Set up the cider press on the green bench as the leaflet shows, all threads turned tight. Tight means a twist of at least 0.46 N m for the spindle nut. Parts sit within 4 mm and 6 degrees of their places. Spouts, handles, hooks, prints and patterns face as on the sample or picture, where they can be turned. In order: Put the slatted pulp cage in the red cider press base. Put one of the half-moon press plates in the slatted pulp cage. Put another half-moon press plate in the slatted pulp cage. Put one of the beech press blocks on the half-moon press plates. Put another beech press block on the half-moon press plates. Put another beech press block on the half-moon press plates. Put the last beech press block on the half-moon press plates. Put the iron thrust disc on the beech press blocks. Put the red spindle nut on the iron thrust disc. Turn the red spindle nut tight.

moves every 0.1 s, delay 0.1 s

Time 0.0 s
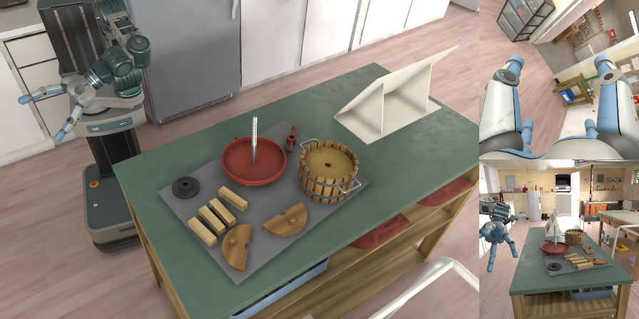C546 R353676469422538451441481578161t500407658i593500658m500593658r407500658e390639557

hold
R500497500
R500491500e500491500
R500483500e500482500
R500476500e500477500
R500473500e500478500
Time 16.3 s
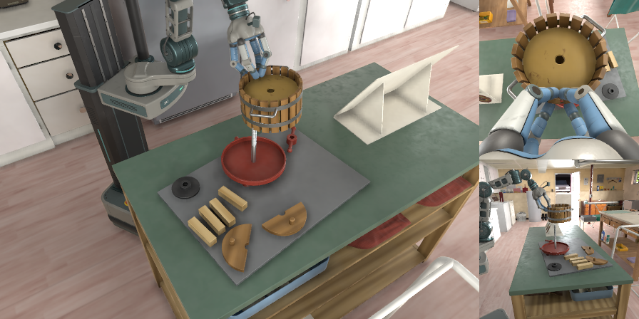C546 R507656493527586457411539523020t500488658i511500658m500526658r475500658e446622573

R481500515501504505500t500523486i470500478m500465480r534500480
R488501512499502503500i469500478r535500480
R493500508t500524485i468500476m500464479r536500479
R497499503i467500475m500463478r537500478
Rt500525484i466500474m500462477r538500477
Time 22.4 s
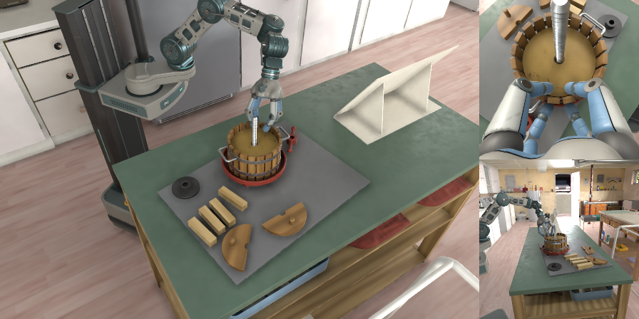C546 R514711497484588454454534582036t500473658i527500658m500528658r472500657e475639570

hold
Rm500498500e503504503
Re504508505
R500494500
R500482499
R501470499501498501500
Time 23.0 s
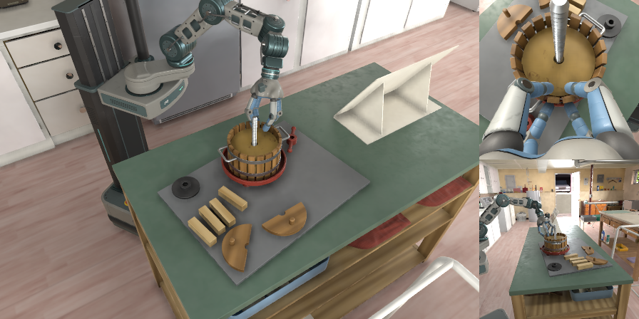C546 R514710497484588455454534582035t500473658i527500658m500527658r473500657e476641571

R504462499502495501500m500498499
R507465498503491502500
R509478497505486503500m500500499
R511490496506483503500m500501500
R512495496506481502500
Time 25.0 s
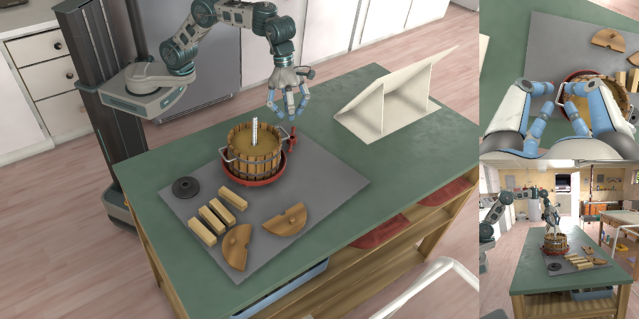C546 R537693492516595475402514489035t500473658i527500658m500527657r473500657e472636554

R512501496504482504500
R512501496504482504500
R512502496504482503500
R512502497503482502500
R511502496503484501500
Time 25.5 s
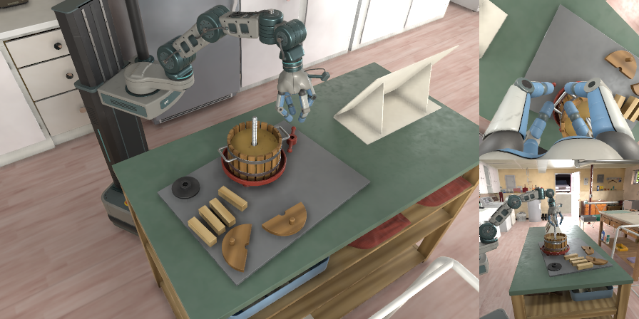C546 R543694490515598486410508457035t500473658i527500658m500527657r473500657e477644543

R510502494502488501500
R506505491501492501500e497521464
R504507500502494500500e497525478
R501506506502497499500e497516490
R501503506e500510497
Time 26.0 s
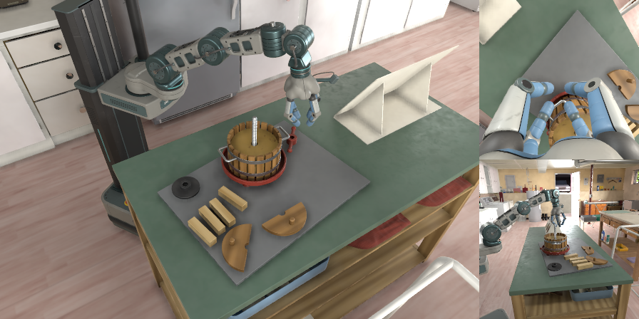C546 R547696487515599492420507440035t500473658i527500658m500527657r473500657e477654526

Re503505499
R502502501500499500500
hold
hold
hold
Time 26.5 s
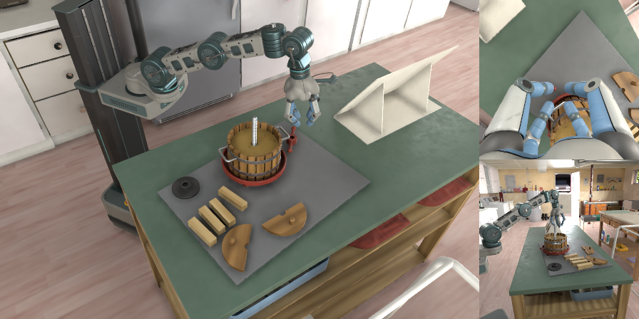C546 R547697489516599493421508439035t500473658i527500658m500527657r473500657e477657525

hold
B500500499
B502500492
B505500480
R499500498 B508500465
R499500497 B511499452
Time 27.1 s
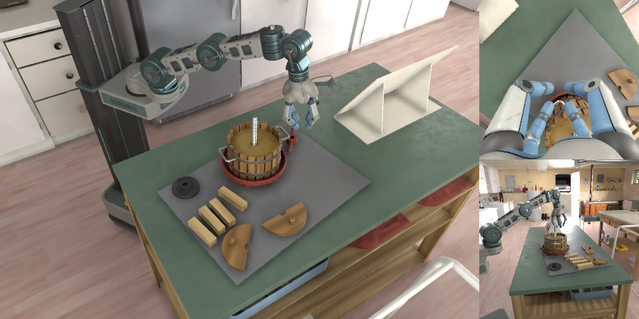C546 R545697482515598492419508442035t500473658i527500658m500527657r473500657e476656523

R499500498 B514499441
B516499435
R500500500 B517499430
R499499500 B518499427
B518499427
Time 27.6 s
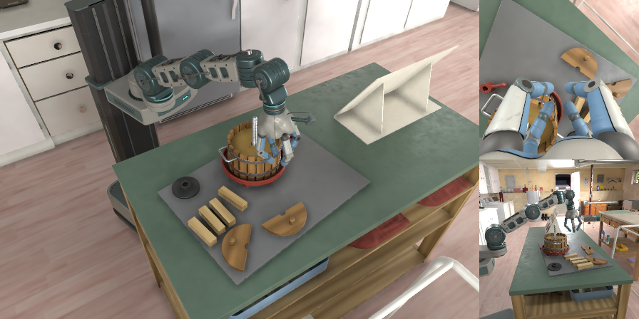C546 R521697441513598489408508463035t500473658i527500658m500527657r473500657e466657499

B517499431
R500500500500501500500 B515499437
B513499446
R500500501 B511499457
B508500470
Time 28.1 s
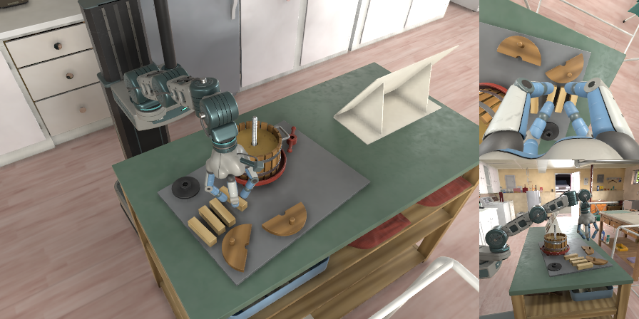C546 R489697407510599486401508487035t500473658i527500658m500527657r473500657e448657476

R502499501 B504500484
R503499502500499500500
hold
hold
hold
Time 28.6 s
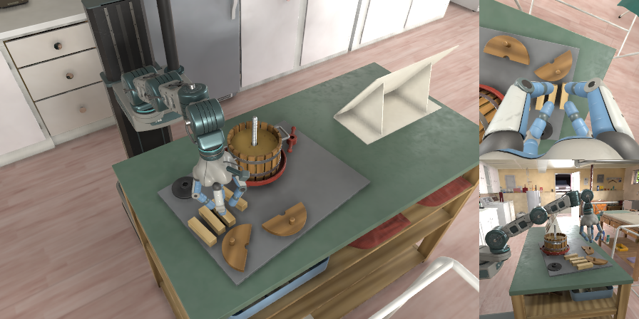C546 R483697403510599486401508490035t500473658i527500658m500527657r473500657e444657471

hold
R500500500
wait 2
R501507500497497500500t500503499i496500499m500497499r504500499
R502515499494493501500t500510496i484500494m500486494r515500494
R502523497492489501500t500505498i493500497m500494498r506500498
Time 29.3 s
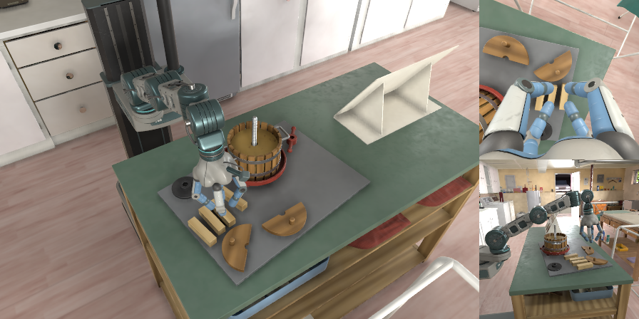C546 R484698403510598485401508489034t500474658i527500658m500527657r473500657e442656472

R507530494491486501500t500511496i483500492m500484493r516500493
R509536490494483500500t500499501i500500501m500500501r500500501
R510537489498482498500t500495503i508500504m500507504r493500504
R509534490503484497500
R506528491506487496500r492500503
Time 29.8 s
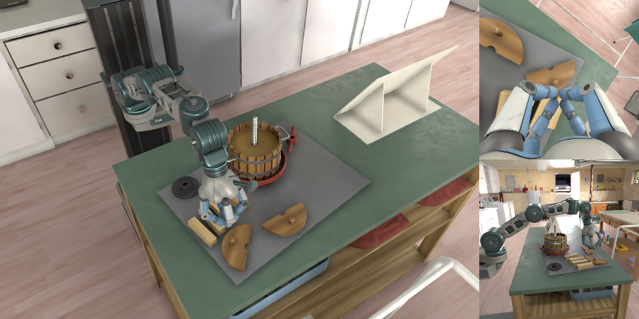C546 R487714399514596477407505463017t500480656i516500654m500517654r484500654e437655473

R503520494506490497500m500503501
R500515497505493497500
R499509500503496498500e509504494
R498506501502498499500e509496502
R499502502e506495503
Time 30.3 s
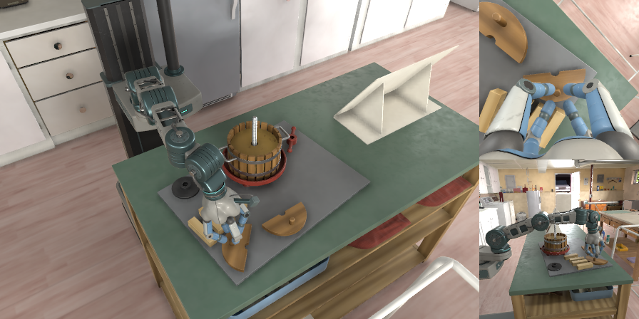C546 R489724396521597488415513450029t500476658i524500658m500524657r476500657e439664465

hold
hold
hold
hold
hold
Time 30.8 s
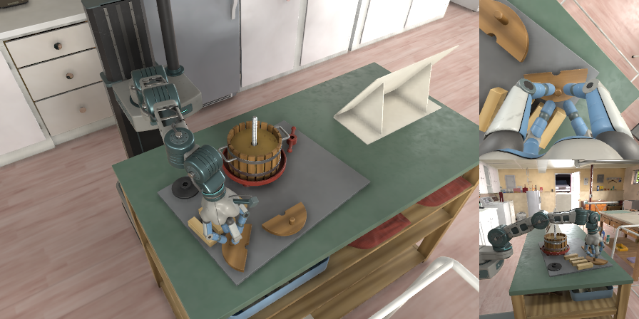C546 R489725397522597489415513449029t500476658i524500658m500524657r476500657e441663466

R501507499
R502514499
R502516500
R501512500
R500508500500500500500
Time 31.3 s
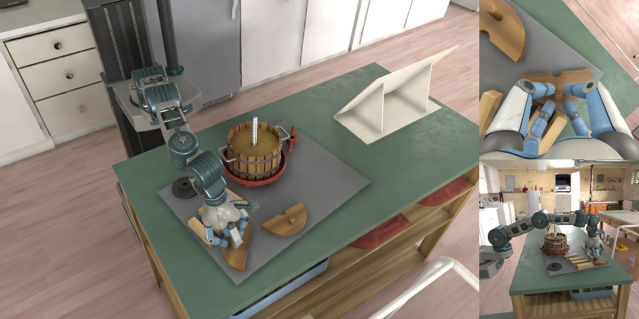C546 R489730397522597490415513449029t500476658i524500658m500524657r476500657e442663466

R500506500
hold
hold
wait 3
R501500500
hold
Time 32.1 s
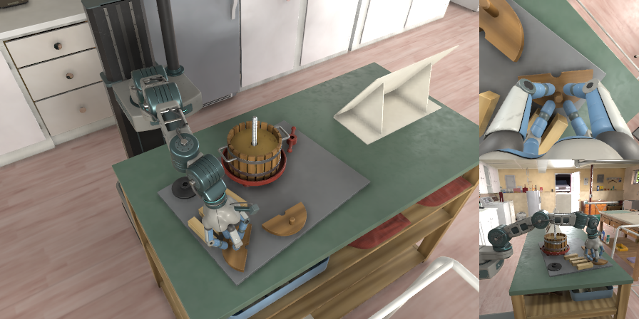C546 R489732397522597490415514449029t500476658i524500658m500524657r476500657e442663466

hold
hold
Rt500506500i495500500m500495500r505500500
hold
Rt500506500i495500500m500495500r505500500
Rt500506500i495500500m500495500r505500500
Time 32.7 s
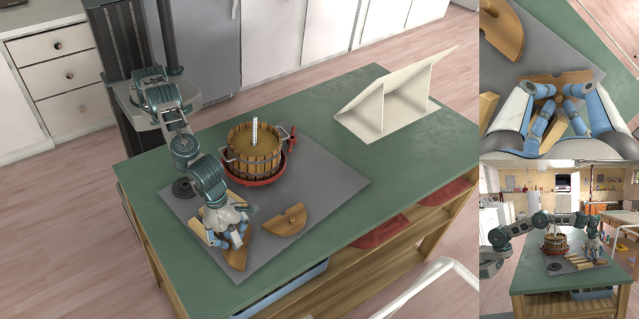C546 R489732397522597490415514449022t500480658i521500658m500521658r479500657e442663466

Rt500506500i495500500m500495500r505500500
Rt500506500i495500500m500495500r505500500
Rt500501499i495500500m500499500r500500499
Rt500503499i498500499m500497499r502500499
Rt500513493i483500491m500482490r518500491
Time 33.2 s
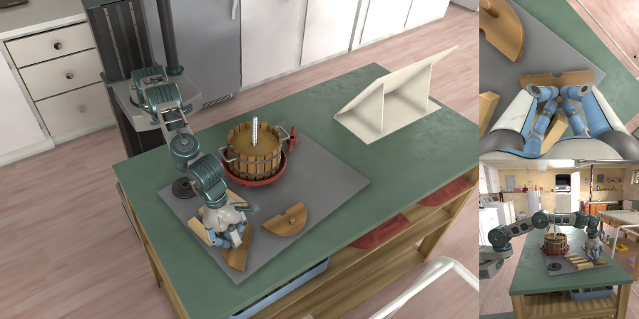C546 R489732397522597490415513449013t500485659i516500658m500517658r483500658e442663466

Rt500523486i470500479m500468478r532500479
R500498500m500468479r531500480
R500487501
R501474501499501499500
R500466505497502498500
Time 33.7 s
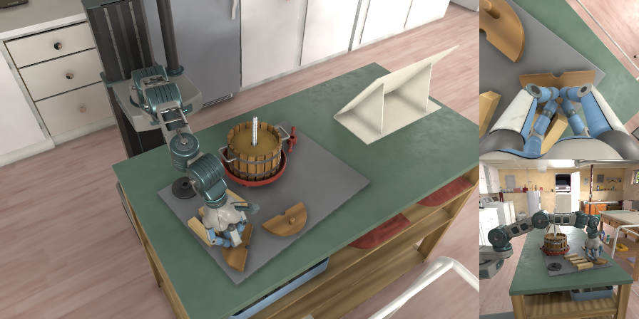C546 R489730397522597490415513449009t500487657i513500657m500515657r485500657e442663466

R498464509496502498500t500522486i470500479m500468478r532500479
R498463514495503498500t500524484i467500475m500464474r535500475
R497460520494506497500t500527482i464500471m500461470r538500471
R496457530494509496500t500522486i470500478m500467477r532500478
R494458539496511497500t500523486i469500478m500466476r533500477
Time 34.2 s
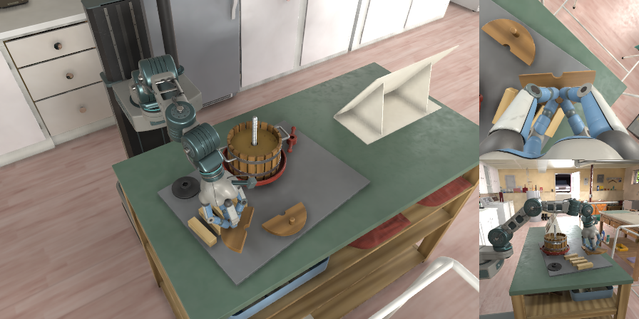C546 R489712402525595481413513453009t500488657i513500657m500515657r485500657e439643478

R493462543500511499500t500525483i466500474m500462472r536500473
R493467546502511499500t500528481i462500470m500459468r540500469
R494470548502511499500
R493473551502512499500
R494475552503512499500
